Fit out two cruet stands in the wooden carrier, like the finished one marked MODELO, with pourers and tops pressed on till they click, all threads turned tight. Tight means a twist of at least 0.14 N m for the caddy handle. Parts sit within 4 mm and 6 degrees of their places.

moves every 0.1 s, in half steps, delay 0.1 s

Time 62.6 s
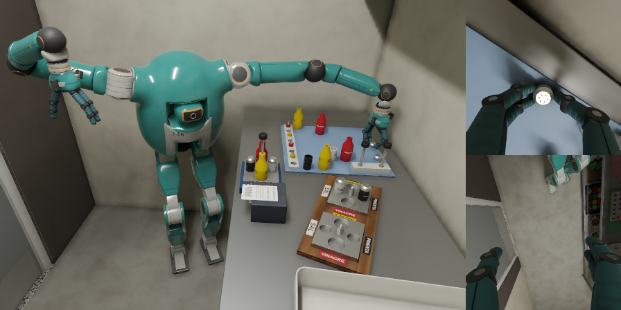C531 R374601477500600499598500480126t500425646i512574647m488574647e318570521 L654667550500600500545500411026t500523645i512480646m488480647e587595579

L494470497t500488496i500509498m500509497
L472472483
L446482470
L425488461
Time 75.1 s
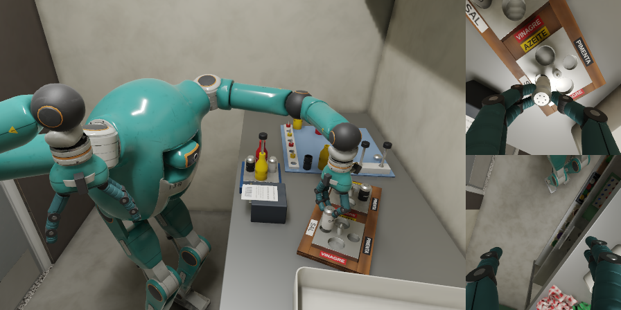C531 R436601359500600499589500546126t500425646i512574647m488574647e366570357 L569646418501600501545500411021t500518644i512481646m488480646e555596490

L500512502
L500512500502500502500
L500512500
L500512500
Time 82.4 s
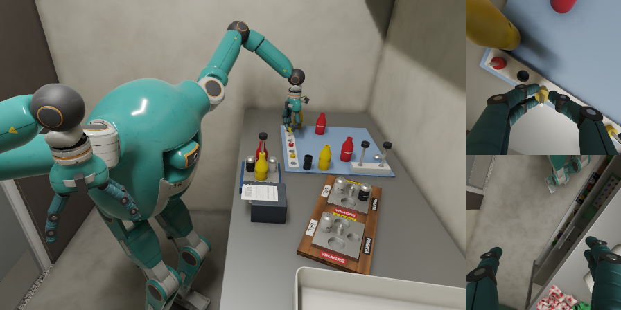C531 R436601359500600499589500546126t500425646i512574647m488574647e366570357 L567656572501600500544500410012t500515645i512486646m488486646e505557581

L530430561e489504507
L534432566
L532442565500500502500
L529454559
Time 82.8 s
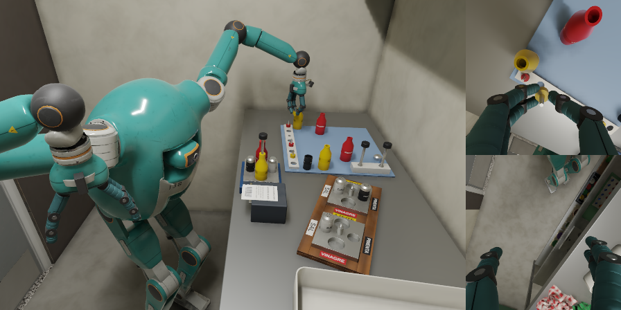C531 R436601359500600499589500546126t500425646i512574647m488574647e366570357 L573642585500600500544500410012t500515645i512486646m488486646e502557583

L524466549
L516484534500500500500
L511498521
L505504509
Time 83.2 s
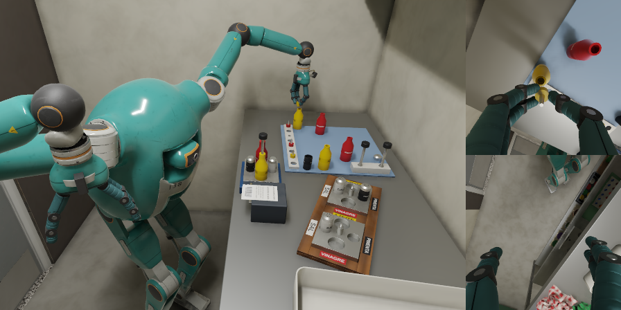C531 R436601359500600499589500546126t500425646i512574647m488574647e366570357 L577636595500600500544500410012t500515645i512486646m488486646e506559582

L502504502
hold
L500502500
hold
hold
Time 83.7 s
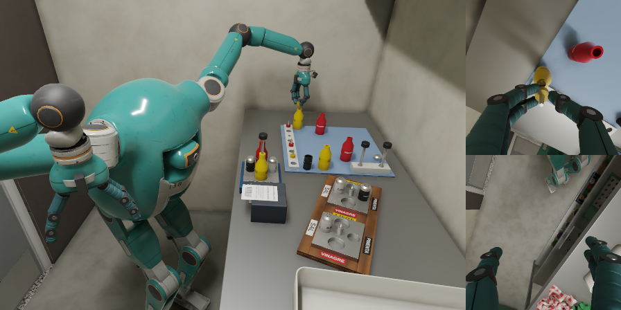C531 R436601359500600499589500546126t500425646i512574647m488574647e366570357 L578637595500600500544500410012t500515645i512486646m488486646e507560582

hold
L504504503
L509510505502500500500
L508512503
L504512501
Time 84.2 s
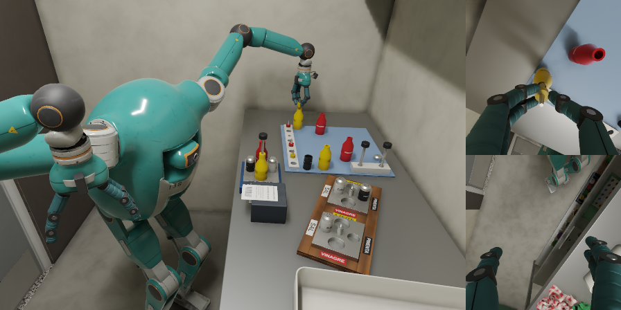C531 R436601359500600499589500546126t500425646i512574647m488574647e366570357 L579638596500600501544501410012t500515645i512486646m488486646e508560582

L500510500
L500508500
L500508500
L500510500
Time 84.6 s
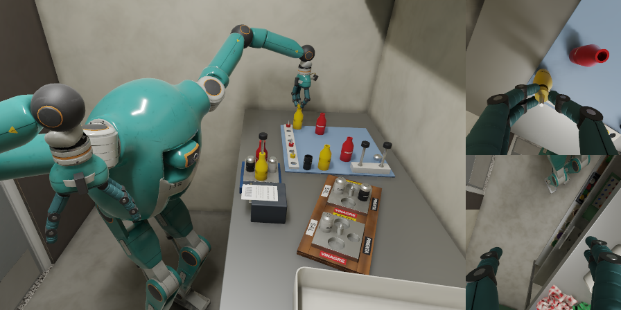C531 R436601359500600499589500546126t500425646i512574647m488574647e366570357 L579640596500600501544501410012t500515645i512486646m488486646e509561582

L500510500
L500508500
hold
hold
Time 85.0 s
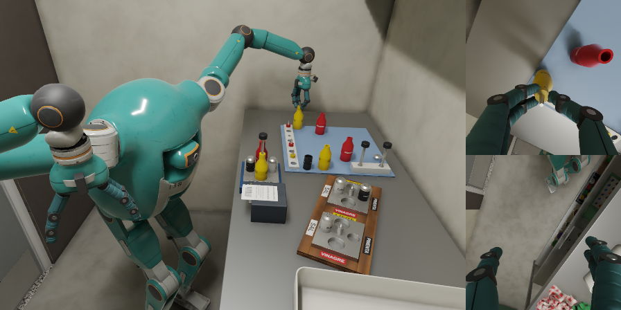C531 R436601359500600499589500546126t500425646i512574647m488574647e366570357 L579642596500600501544501410012t500515645i512486646m488486646e509561582

hold
L500504500t500478489i500518492m500518492
L500510500t500465478i500529485m500529485
L500514500t500460471i500533481m500533481
L500516500i500533481
L500520500
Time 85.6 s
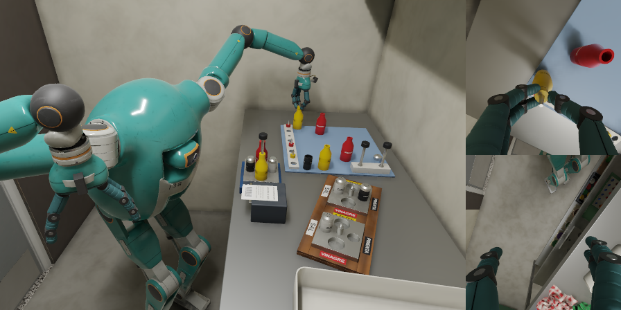C531 R436601358501600499589500546126t500425646i512574647m488574647e366570357 L579642596500600501544501410010t500514644i512487646m488487645e509561582

L500526502t500462473m500533481
L500530502t500462473
L500532500
L500532500
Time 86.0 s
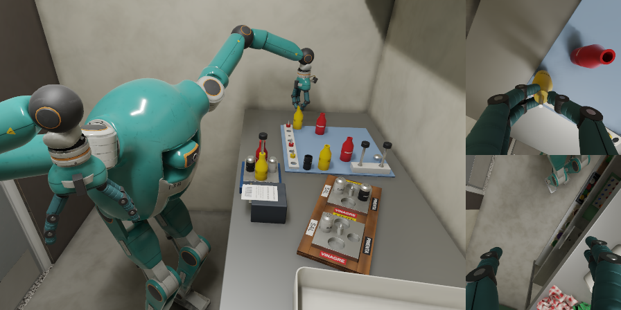C531 R435602358501600499589500546126t500425646i512574647m488574647e366570357 L579643596501600501545501411009t500513643i512487645m488487645e509561582

hold
hold
L500512500
L498492500
L500474500
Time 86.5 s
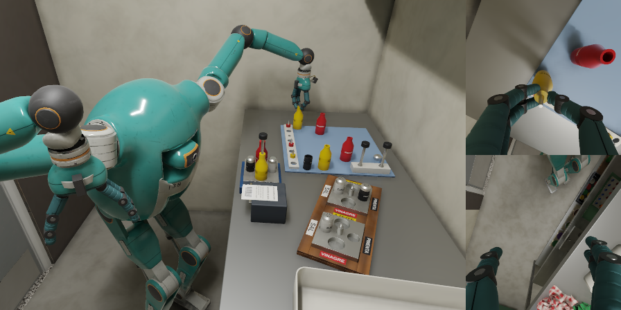C531 R436602358500600500589500546126t500425646i512574647m488574647e366570357 L579643596500600502545501410009t500513643i512487645m488487645e510561582

L500454496e488496503
L496436486500500500500e484492502
L495426472e482486500
L493432446
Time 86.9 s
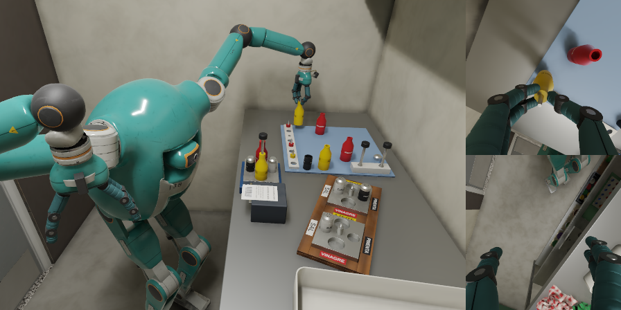C531 R436601359500600499589500546126t500425646i512574647m488574647e366570357 L579634595500600501544501410009t500513643i512487646m488487646e507560582

L492446416
L489466393
L487484379
L486498373
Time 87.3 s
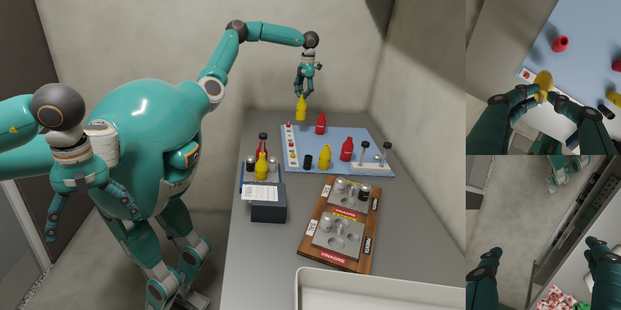C531 R436601359500600499589500546126t500425646i512574647m488574647e366570357 L578623578500600501544501410009t500513643i512487646m488487646e503556581

L486504373e520506496
L488506372e532516496
L488506370e543522493
L490506372
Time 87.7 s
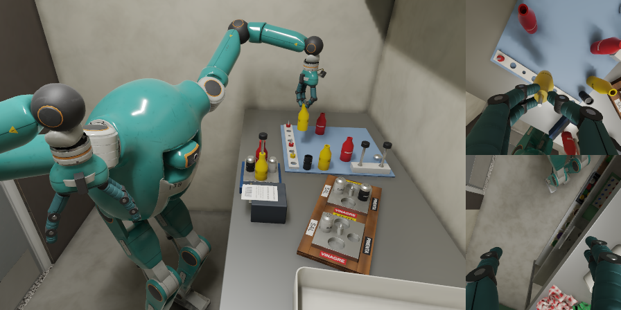C531 R436601359500600499589500546126t500425646i512574647m488574647e366570357 L575623551499600502544502410009t500513643i512487646m488487646e507556580

L492506372
L496506371
L498506371
L501506373
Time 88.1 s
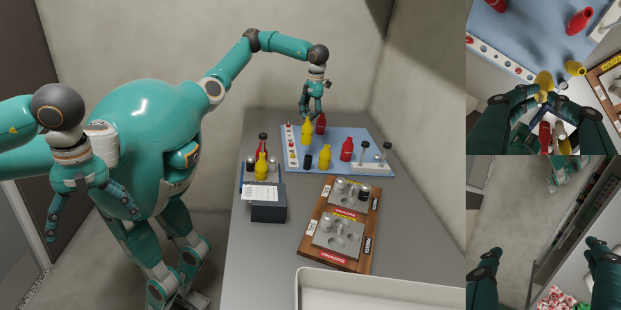C531 R436601359500600499589500546126t500425646i512574647m488574647e366570357 L574624523499600502544502410009t500513643i512487646m488487646e522566576

L503506373e602586425
L504506371e593574406
L504504369e578552396
L506508370e563524388
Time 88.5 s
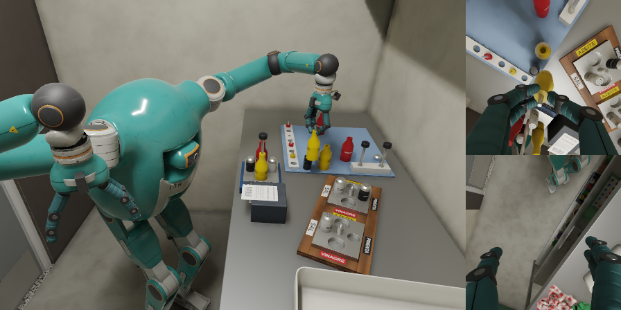C531 R436601359500600499589500546126t500425646i512574647m488574647e366570357 L575625495499600501544502410009t500513643i512487646m488487646e545584561

L510506372e547502389
L512506372e536494387
L514504371e526492384
L513506374e516488383
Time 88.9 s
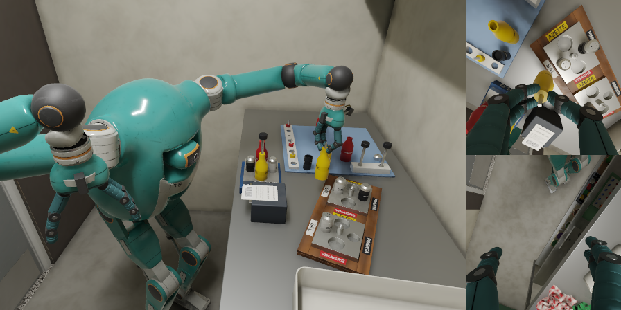C531 R436601359500600499589500546126t500425646i512574647m488574647e366570357 L577627467499600502544502410009t500513643i512487646m488487646e556587536

L513506375e507490378
L514508381e498498383
L513510390
L511510406
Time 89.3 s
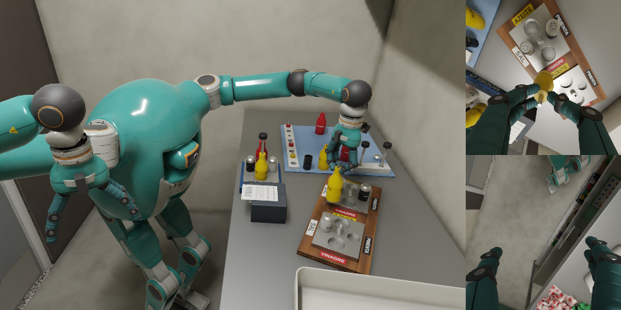C531 R436601359500600499589500546126t500425646i512574647m488574647e366570357 L580628441499600502544502410009t500513643i512487646m488487646e558585509

L509514426
L507518455
L503520477
L501514492
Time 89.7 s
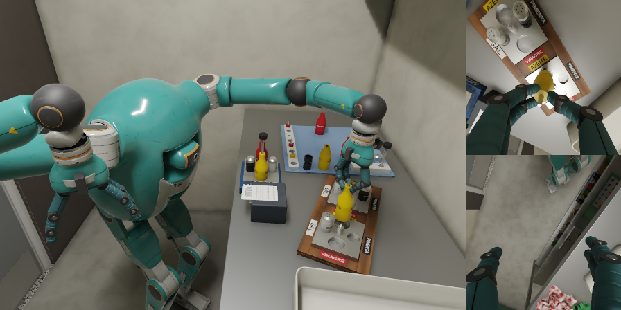C531 R436601358500600499589500546126t500425646i512574647m488574647e366570357 L582631424499600502544502410009t500513643i512487646m488487646e555586492

L500506498
hold
L500500502
Li500534480
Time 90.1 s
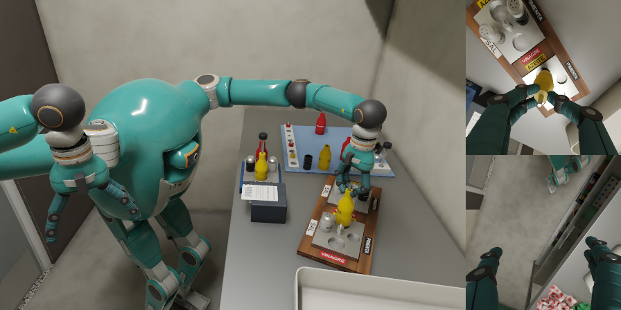C531 R436601359500600499589500546126t500425646i512574647m488574647e366570357 L582633423500600502544502410009t500513643i512487646m488487646e555587491

hold
hold
L504504500504500501500
L506510499508500503500
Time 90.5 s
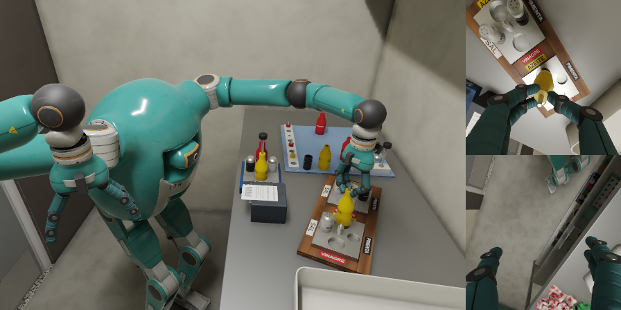C531 R436601359500600499589500546126t500425646i512574647m488574647e366570357 L583634424499600502544502410009t500513643i512487646m488487646e555587491

L504512498508500503500
L502512498
L502510500
L500512502
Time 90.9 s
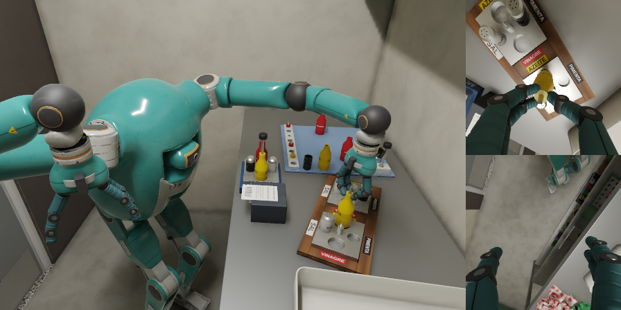C531 R436601359500600499589500546126t500425646i512574647m488574647e366570357 L583636423498600506544507410009t500513643i512487646m488487646e554587487

L500512500
L500514500
L500512498
L500512500
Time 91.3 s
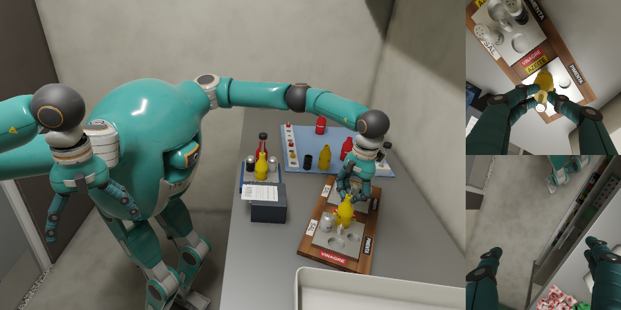C531 R436601359500600499589500546126t500425646i512574647m488574647e366570357 L584639423498600506544507410009t500513643i512487646m488487646e554589488

L500508500
L500506500
hold
hold
hold
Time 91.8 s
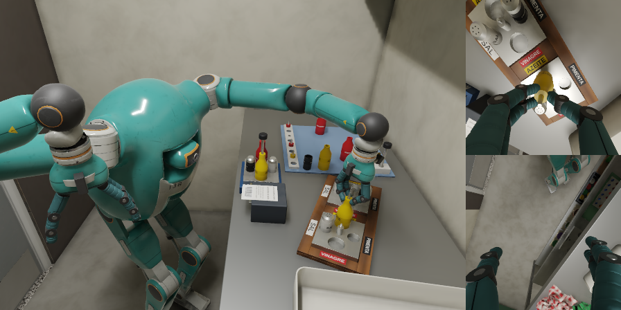C531 R436601359500600499589500546126t500425646i512574647m488574647e366570357 L584641423498600506544507410009t500513643i512487646m488487646e554590488

Lt500479489i500519492m500518492
L500500500t500500501i500501500m500501500
Lt500501500i500499500m500499500
L500500500t500502500i500498500m500498500
Lt500503499i500497499m500497499
hold
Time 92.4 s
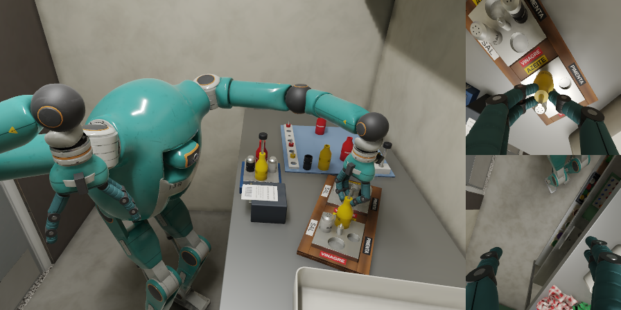C531 R436601359500600499589500546126t500425646i512574647m488574647e366570357 L583641423498600506544507410015t500516644i512484646m488484646e554590487

Li500498500m500498500
L500490500t500499500
L500470500t500499500
L499454508t500502501i500497500m500497500
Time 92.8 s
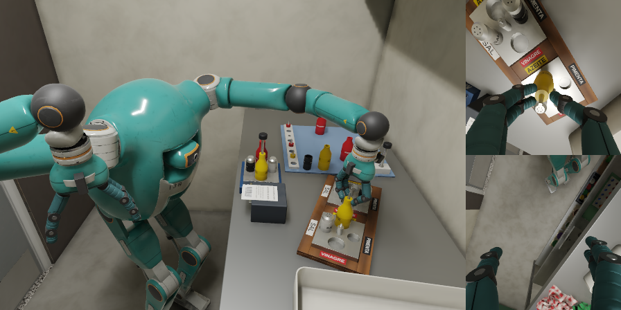C531 R436601359500600499589500546126t500425646i512574647m488574647e366570357 L584639423498600506544507410018t500517643i512482646m488482646e554590488

L497444525t500504501i500496500
L496452553t500505502m500497501
L494466583e521472592
L493488608500500500500e519480625
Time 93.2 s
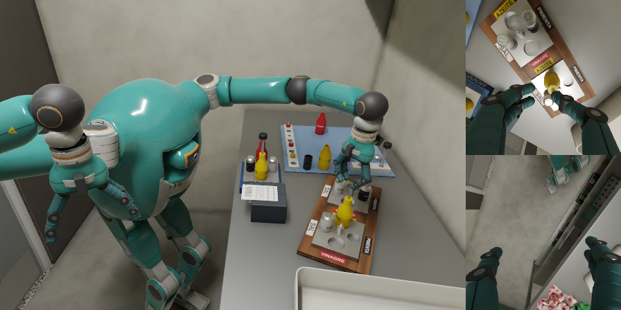C531 R436601358500600499589500546126t500425646i512574647m488574647e366570357 L583629431498600506544506410025t500521645i512479646m488479646e556585493

L491504622498500500500t500501500
L489516626t500501500
L491518626500500500500
L491520624500500500500
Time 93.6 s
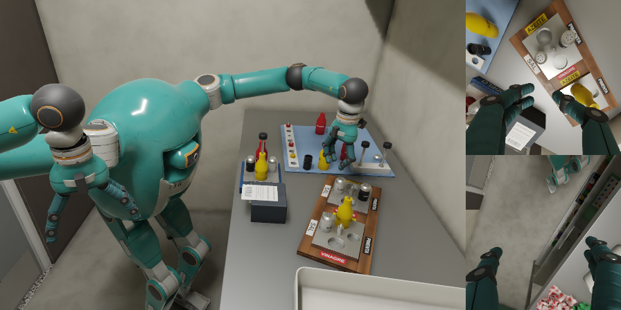C531 R436601359500600499589500546126t500425646i512574647m488574647e366570357 L580630457499600505544505410027t500523645i512478646m488478647e558582521

L489520624
L489520624498500500500
L489522624
L491520624
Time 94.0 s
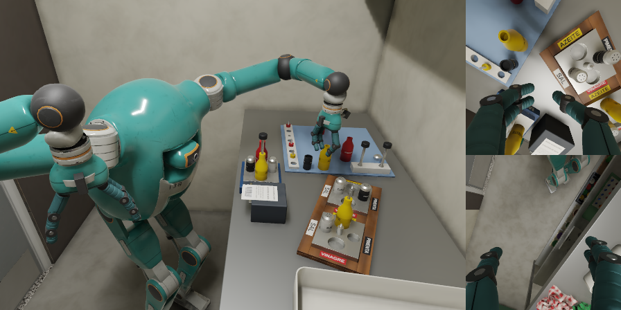C531 R436601359500600499589500546126t500425646i512574647m488574647e366570357 L578634484499600504544504410028t500523645i512478646m488478647e551582548

L491520624
L491520624500500500500
L489520624
L489520624
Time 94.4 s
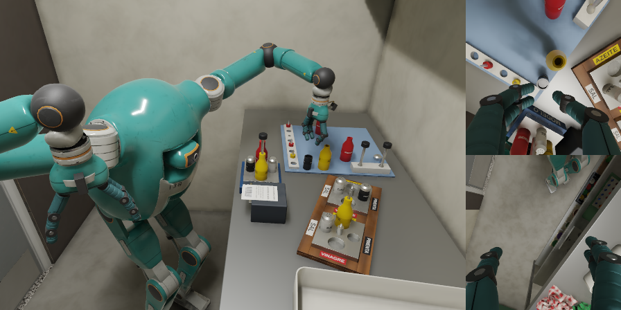C531 R436601359500600499589500546126t500425646i512574647m488574647e366570357 L575639511499600503544503410028t500523645i512478646m488478647e536576569

L491520624498500500500
L491520626
L489520624e427470531
L489520624e435478526
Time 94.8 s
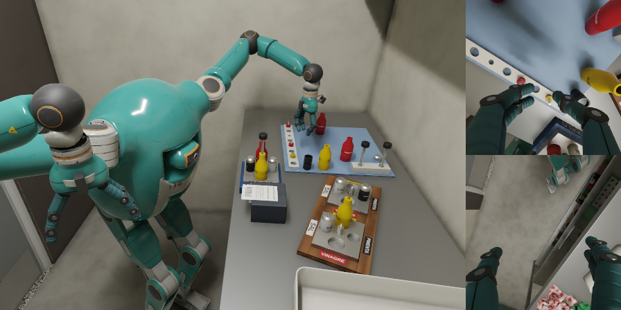C531 R436601359500600499589500546126t500425646i512574647m488574647e366570357 L573643538499600502544502410028t500523645i512478646m488478647e517566580

L491520624e442482519
L491522626500500500500
L489522624498500500500
L489520620
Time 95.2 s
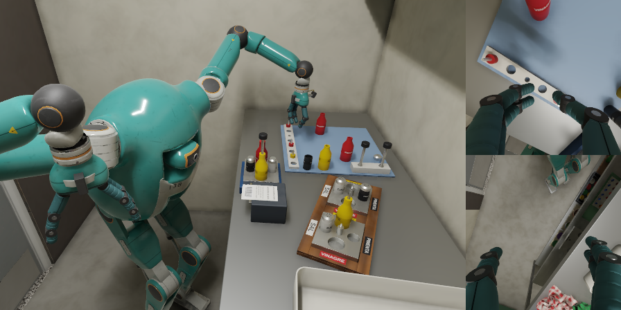C531 R436601359500600499589500546126t500425646i512574647m488574647e366570357 L570648565499600501545501410028t500523645i512478646m488478647e505562584

L492522612
L492522596
L494524579e495512509
L497524555
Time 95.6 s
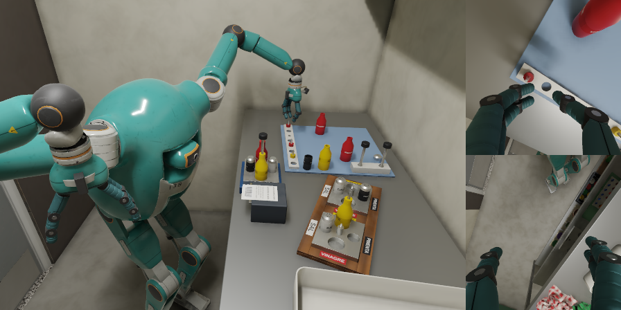C531 R436601359500600499589500546126t500425646i512574647m488574647e366570357 L568652588499600500545501411028t500523645i512478646m488478647e501561585

L499526528
L499522510500500500500
L500510502
L500504500
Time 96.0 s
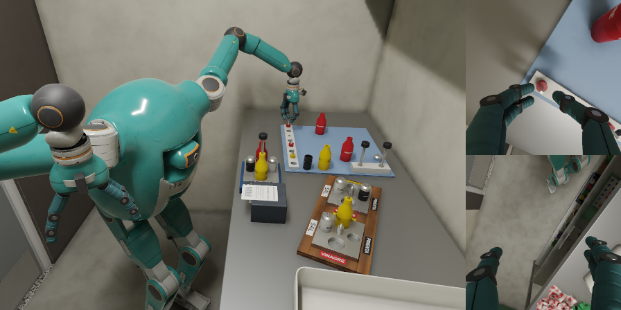C531 R436601359500600499589500546126t500425646i512574647m488574647e366570357 L567657594500600500545500411028t500523645i512478646m488478647e502564586

hold
hold
hold
L502510500
L502520502
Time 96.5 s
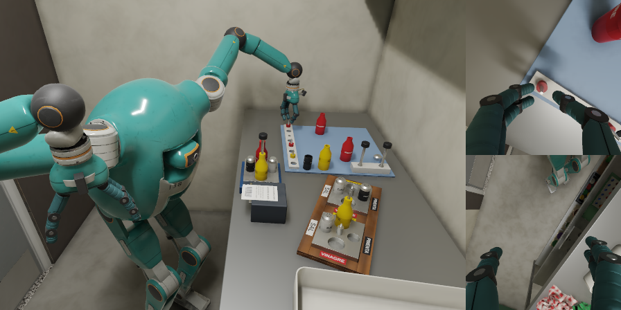C531 R436601359500600499589500546126t500425646i512574647m488574647e366570357 L567657594500600500545500411028t500523645i512478646m488478647e502564586

L502526502
L500526502
L500522500
L500514500t500496500i500503501m500505500
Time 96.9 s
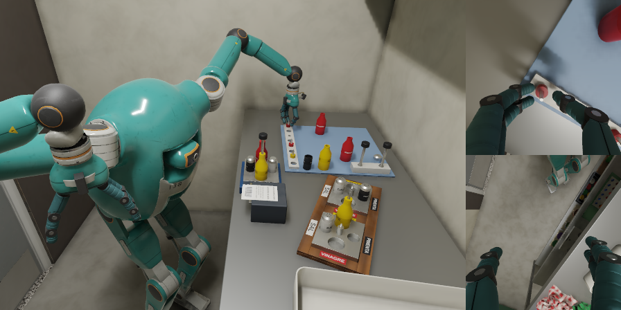C531 R436601359500600499589500546126t500425646i512574647m488574647e366570357 L568662594500600500545500410028t500523645i512478646m488478647e504565586

L500508500t500495500i500504501m500506500
L500504500t500495500i500504500m500506500
Lt500495500i500506500m500506500
Lt500495500i500506500m500506500
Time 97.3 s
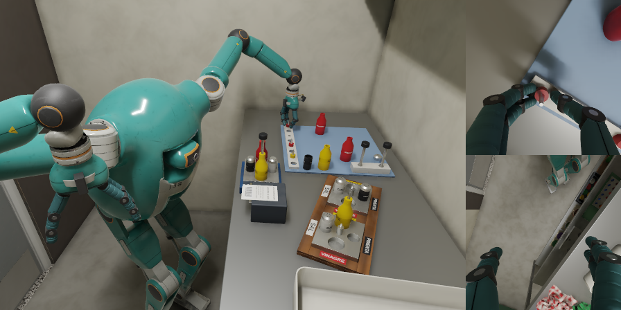C531 R436601359500600499589500546126t500425646i512574647m488574647e366570357 L568665594500600500545501411019t500519645i512481647m488483647e505565586

L502502500t500500501i500505500m500503500
Lt500499499i500501499
Lt500494497i500504498m500505498
Lt500489496i500507497m500509497
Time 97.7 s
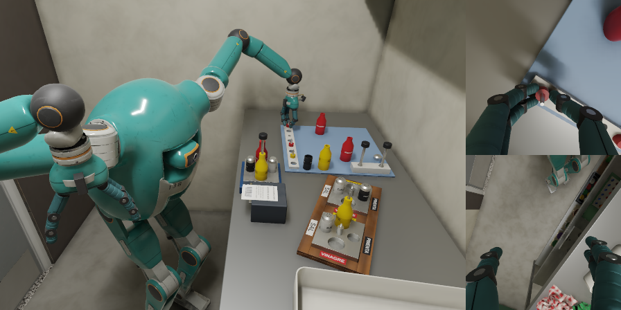C531 R436601359500600499589500546126t500425646i512574647m488574647e366570357 L568664594500600500545501411015t500517646i512485647m488485647e505565586

L502500498t500486494i500510496m500511495
L504484498t500487495m500511496
L510464497
L529448488
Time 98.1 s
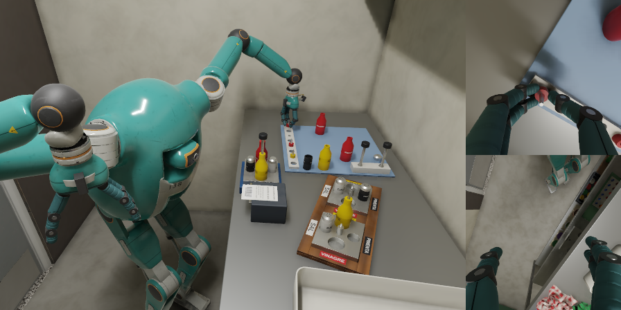C531 R436601359500600499589500546126t500425646i512574647m488574647e366570357 L568663594499600500545501410012t500515645i512486646m488486647e505565586

L550442482
L569438473
L583432470
L587434469
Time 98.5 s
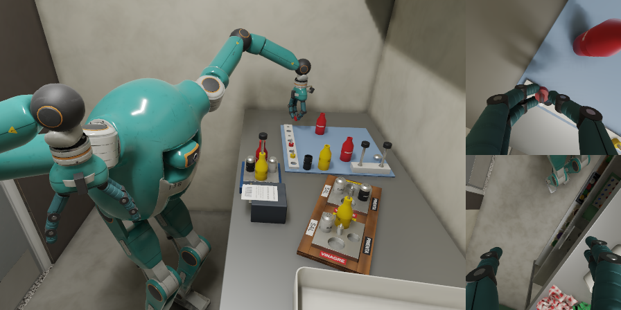C531 R436601359500600499589500546126t500425646i512574647m488574647e366570357 L578651590500600500544500410012t500515645i512486646m488486647e509565584

L583438470
L573450473
L560464479
L542482485
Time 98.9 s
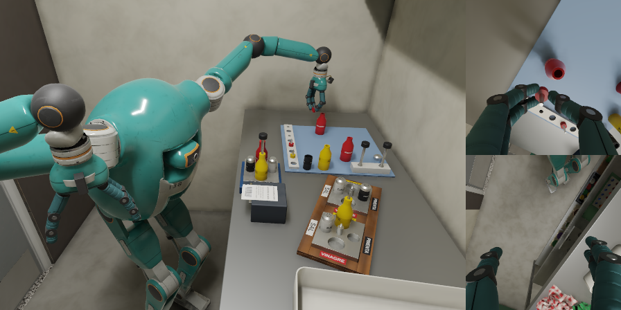C531 R436601359500600499589500546126t500425646i512574647m488574647e366570357 L596638584499600500544501410012t500515645i512486646m488486647e522570579

L527498491
L512504497
L504504500
hold
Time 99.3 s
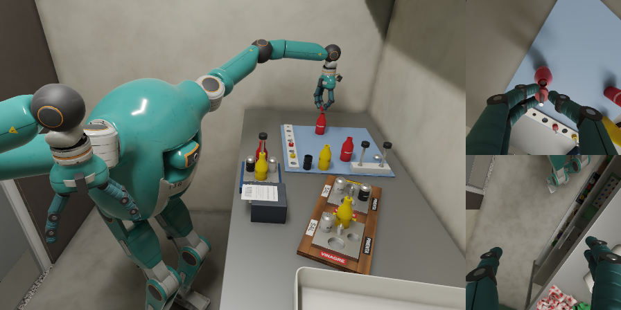C531 R436601359500600499589500546126t500425646i512574647m488574647e366570357 L602636582499600500544500410012t500515645i512486646m488486647e528574576

hold
hold
L504504501
L508510503502500500500
L508512501
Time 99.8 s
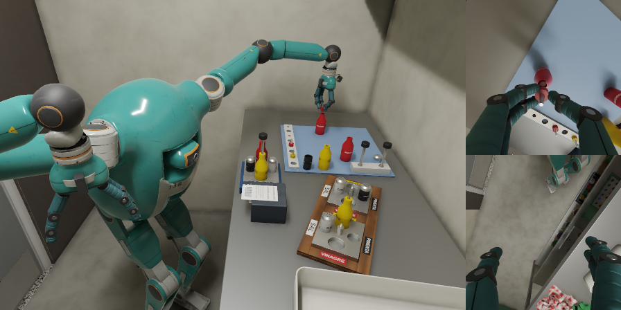C531 R436601359500600499589500546126t500425646i512574647m488574647e366570357 L603637582500600501544501410012t500515645i512486646m488486647e528574575

L506512501502500500500
L502508500
L500508500
L500508500
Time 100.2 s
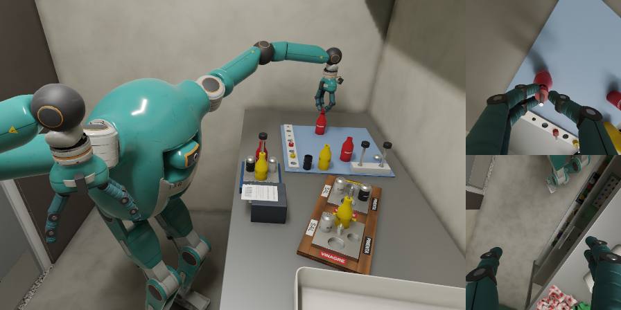C531 R436601359500600499589500546126t500425646i512574647m488574647e366570357 L604639582500600502544502410012t500515645i512486646m488486647e530575575

L500510500
L500510500
L500508500
hold
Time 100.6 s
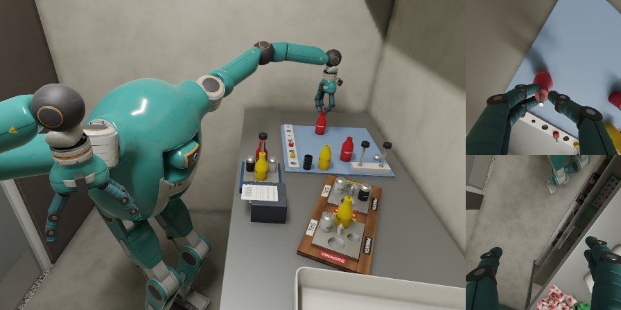C531 R436601359500600499589500546126t500425646i512574647m488574647e366570357 L604641582500600502544502410012t500515645i512486646m488486647e530575575

hold
hold
L500504500t500477489i500517493m500519492
L500510500t500465477i500528485m500530483
L500512500t500460470i500533481m500535479
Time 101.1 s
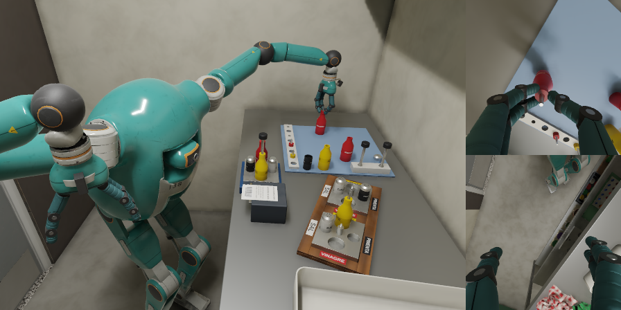C531 R436601359500600499589500546126t500425646i512574647m488574647e366570357 L604642582500600502544502410011t500514645i512486646m488486647e530575575

L500516500
L500520500t500462472
L500524502i500533481
L502528502
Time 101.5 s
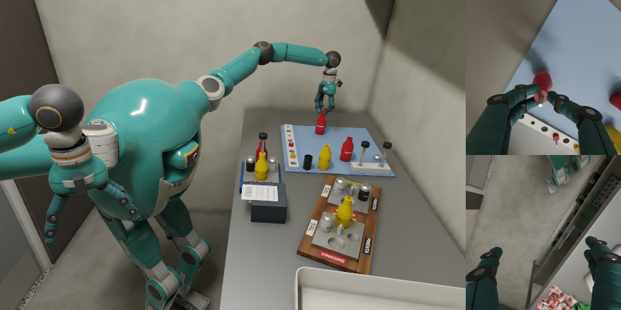C531 R436602358501600499589500546126t500425646i512574647m488574647e366570357 L604643582501600502545502411009t500513644i512487645m488487646e530575575

L502532502
hold
hold
L502512500
L500492500
